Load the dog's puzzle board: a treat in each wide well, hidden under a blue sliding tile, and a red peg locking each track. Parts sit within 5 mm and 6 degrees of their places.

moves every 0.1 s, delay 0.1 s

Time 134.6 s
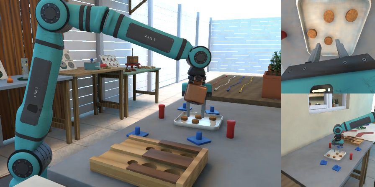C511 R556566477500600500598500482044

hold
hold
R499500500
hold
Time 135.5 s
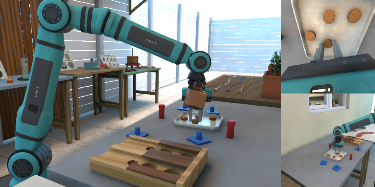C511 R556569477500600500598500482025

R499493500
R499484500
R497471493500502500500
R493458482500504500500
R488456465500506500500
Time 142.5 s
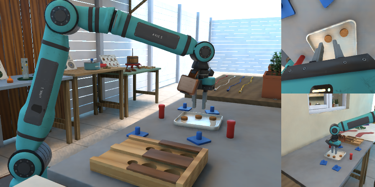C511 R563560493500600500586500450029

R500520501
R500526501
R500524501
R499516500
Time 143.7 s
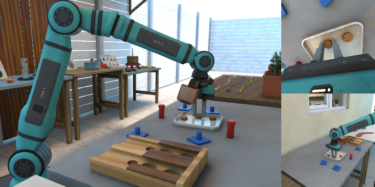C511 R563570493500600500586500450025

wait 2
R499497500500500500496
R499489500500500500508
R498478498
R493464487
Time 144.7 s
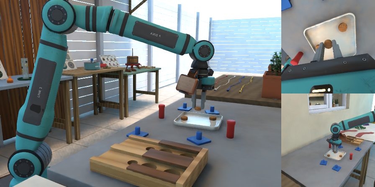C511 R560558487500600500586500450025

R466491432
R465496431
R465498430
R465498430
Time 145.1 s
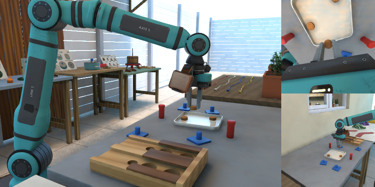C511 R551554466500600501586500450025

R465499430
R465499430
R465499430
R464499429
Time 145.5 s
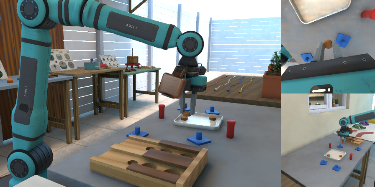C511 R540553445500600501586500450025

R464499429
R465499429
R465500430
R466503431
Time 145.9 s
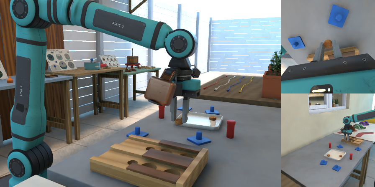C511 R530553423500600501586500450025

R467505434
R473509446
R481511462
R489509478
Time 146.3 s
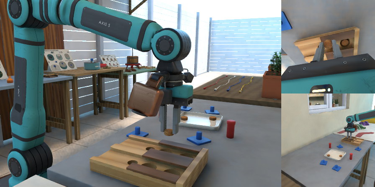C511 R520555403500600501586500450025

hold
R497502496
hold
hold
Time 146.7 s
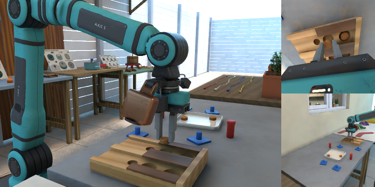C511 R517557398500600500586500450025

hold
R499508500
R499517501
R499523500
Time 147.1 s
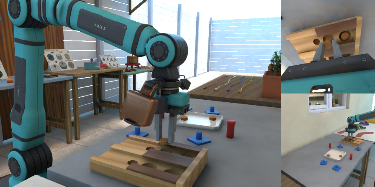C511 R517559397500600500586500450025

R499522501
R499515501
hold
R499502500
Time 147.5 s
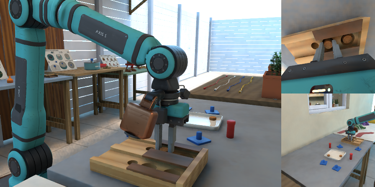C511 R517565397500600500586500450025

hold
hold
hold
R499499500500500500510
R499499500500500500505
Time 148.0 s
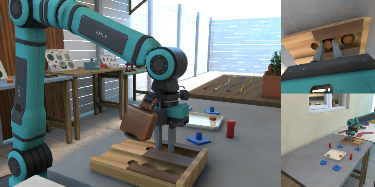C511 R517566397500600500586500450025

hold
hold
R499497501
R499489501
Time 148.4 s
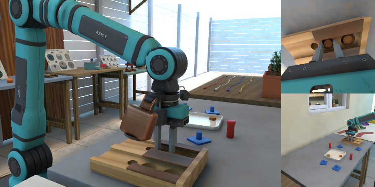C511 R517566397500600500586500450030

R501480504
R511474518500499500500
R522473534
R532479550500498500500
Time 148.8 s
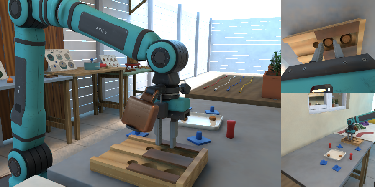C511 R519560400500600500587500450030

R537486558
R540493562500498499500
R541497564
R541499565501498499500
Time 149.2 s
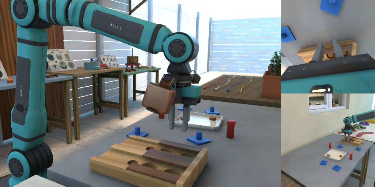C511 R530556417500600499587500451030

R541499565
R541500565501498500500
R541500565
R541500565501498500500
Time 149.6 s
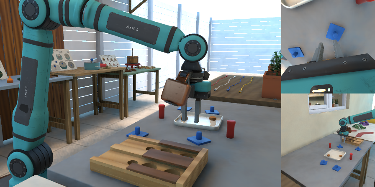C511 R543556437500600499588500453030

R541500565
R541499564501498499500
R541500564
R542500564501498499500
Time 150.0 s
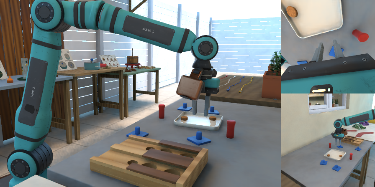C511 R556556457500600500589500455030

R541501564
R541503563501498500500
R538505560
R531508548
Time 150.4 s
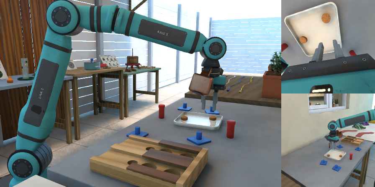C511 R569557476500600500590500456030

R521510535500499499500
R511508519
R505504509
hold
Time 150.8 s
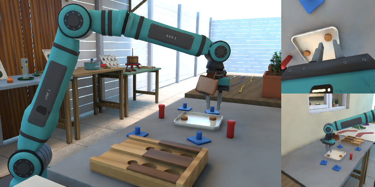C511 R576560487500600499590500457030

hold
hold
hold
R499510501500500500507
R499520501
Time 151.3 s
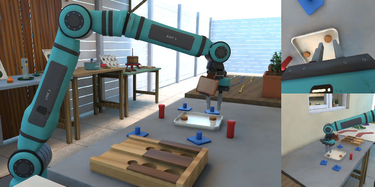C511 R577561487500600500590500457030

R499526501
R499524500
R498515500
R498507500
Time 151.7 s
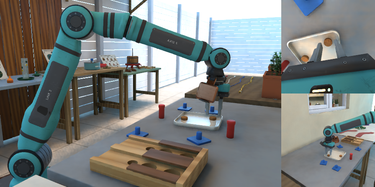C511 R577567488500600500590500457037

hold
hold
R499499500
hold
R499499500500500500487
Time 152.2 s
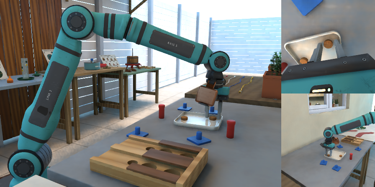C511 R577570488500600500590500457037

hold
hold
R499498500500500500496
hold
hold
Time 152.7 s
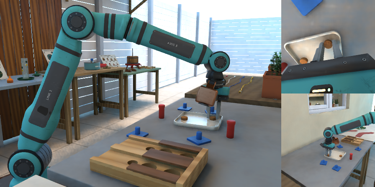C511 R577570488500600500590500457025

R499497500500500500496
R499488500500500500508
R497477498
R492463487
R485455473
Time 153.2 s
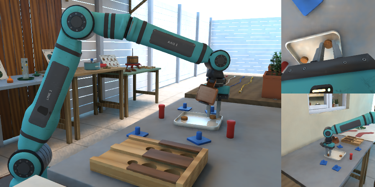C511 R577567487500600500590500457025

R477459456501501500500
R471470443500502500500
R467482436500502500500
R465491432
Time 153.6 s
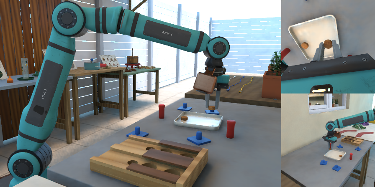C511 R571555477500600500590500457025

R464495431500501500500
R464498430499502500500
R464498430
R464499429499502500500
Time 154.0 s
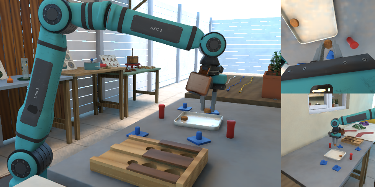C511 R561554456500600501589500455025

R463498429
R463499429
R463498430499502500500
R463498430
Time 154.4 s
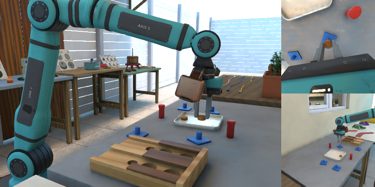C511 R550554434500600501589500454025

R464499430
R464499429
R464499429499502500500
R463499429
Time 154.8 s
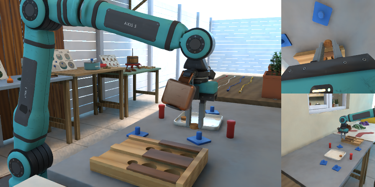C511 R539554412500600501588500453025

R463499429
R464500430499502501500
R465502431
R466505434
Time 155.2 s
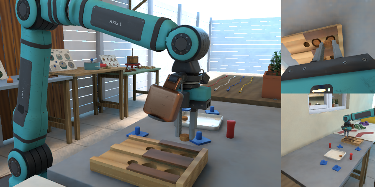C511 R528554391501600500587500451025

R472508447500501500500
R480510462
R488508478
R494505490
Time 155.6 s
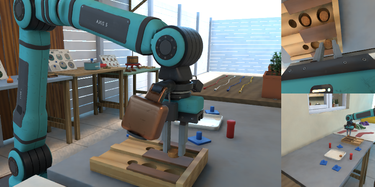C511 R519556373500600501586500450025

hold
R499500499
hold
hold
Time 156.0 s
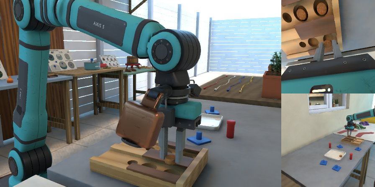C511 R518557370500600500586500450025

hold
hold
R500499501
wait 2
R500509501
R501518502
R501523502
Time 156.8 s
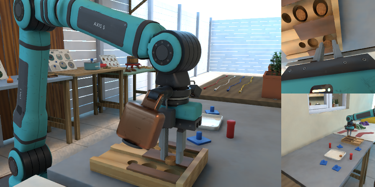C511 R518559370500600500586500450025

R500522501
R499514501
hold
hold
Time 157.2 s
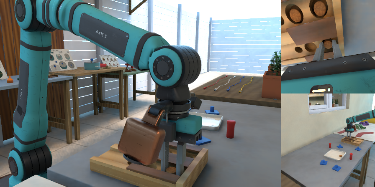C511 R519565370500600501586500450025

hold
hold
R500499500499500500510
R500499500500500500505
hold
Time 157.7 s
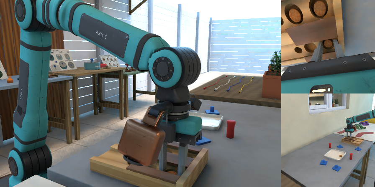C511 R519566370500600500586500450035

R499499500500500500500
R499494501500499500500
R499485501500497500500
R502477511500492500500
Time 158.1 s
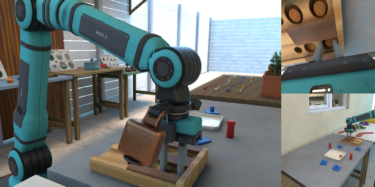C511 R519565370500600500587500450030

R506473528500485500500
R510476546500479500500
R513483559500475500500
R514489565500474500500
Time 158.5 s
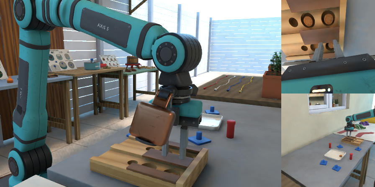C511 R521558379500600500593500464030

R516495567500473500500
R516497568500473499500
R516499568500473499500
R515499568501473499500
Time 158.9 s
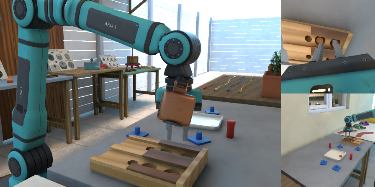C511 R526556399500600499600500492030

R515499569501473500500
R515499569501473500500
R515499569501474500500
R515499568501474500500
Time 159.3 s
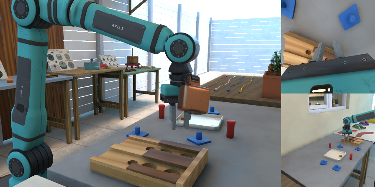C511 R531556420500600499598500521030

R515499568501474500500
R515499568501473499500
R515499568501473499500
R515499568501473499500
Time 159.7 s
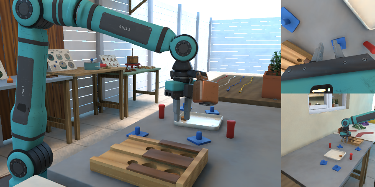C511 R536556441500600500588501548030

R515499568501474500500
R516500568501474500500
R516500569501473500500
R515501568501473500500
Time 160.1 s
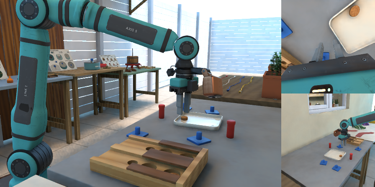C511 R541557462500600500571501571030

R515503567501474499500
R513507559501477499500
R510510546501483499500
R506510530501489500500
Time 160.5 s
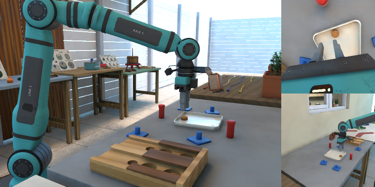C511 R546558482500600500549500587030

R503506516
hold
hold
hold
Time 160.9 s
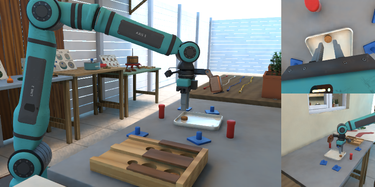C511 R547561488500600500543500590030

hold
R499510500500500500514
R498520500
R498526500
R498524500
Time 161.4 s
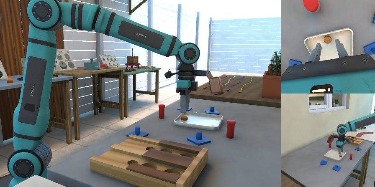C511 R547563488500600500543500590044

R498516500
hold
hold
hold
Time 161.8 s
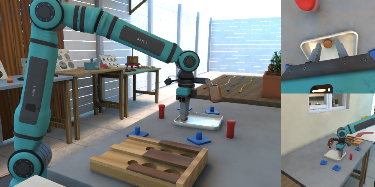C511 R547569488499600500543500590044

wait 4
R498498499
hold
hold
hold
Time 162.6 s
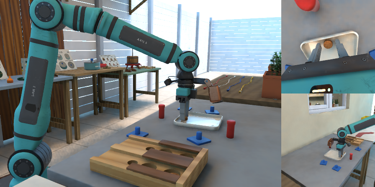C511 R547570487500600500543500590044

R499499500
hold
hold
R499499500500500499480
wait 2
R499498500500500500496
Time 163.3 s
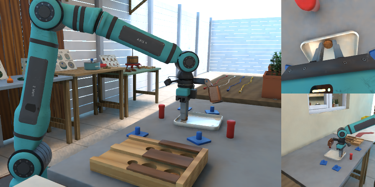C511 R547570487500600500543500590026

hold
hold
R498493500
R498484500500499500500
R496471493500494500500
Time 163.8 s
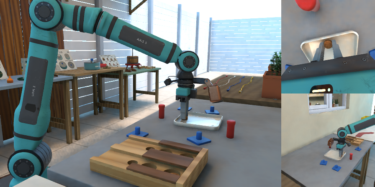C511 R547569487500600500543500590025

R492459481500487500500
R486456464500480500500
R480463448500476500500
R475475437500474500500
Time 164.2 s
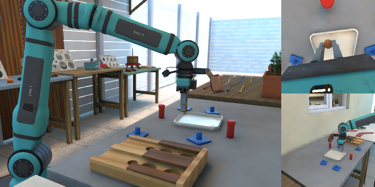C511 R544558481500600500530500595025

R473487431500473500500
R472493429499473500500
R471497428499473500500
R471498427499474500500
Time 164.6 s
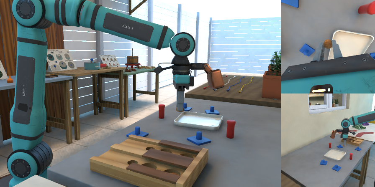C511 R537554460500600501501499600025

R471498427500474500500
R471499427500473500500
R472499427500473500500
R472499427499473500500
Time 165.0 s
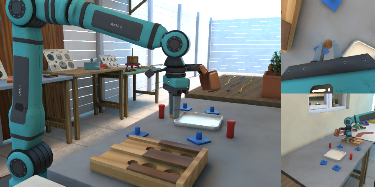C511 R528553438500600501473499596025

R472499427499473500500
R471499427499473500500
R471499427499473500500
R471499427499473500500
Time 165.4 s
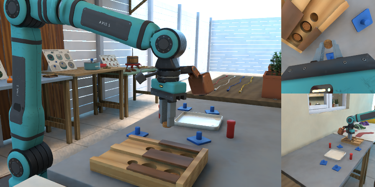C511 R520553415500600501446499584025

R472500427499473500500
R472501427499474500500
R473504429499474500500
R476506438499478500500
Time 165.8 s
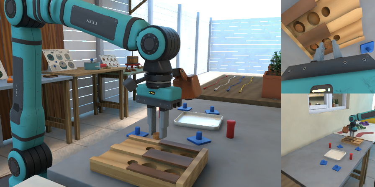C511 R511554393500600501424500565025

R481510453499484500500
R488510470499490501500
R494507484
R497503493
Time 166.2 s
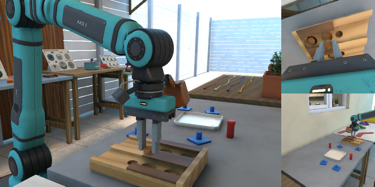C511 R506557378500600500414500551025

hold
R499500500500500500500
hold
hold
R500509500
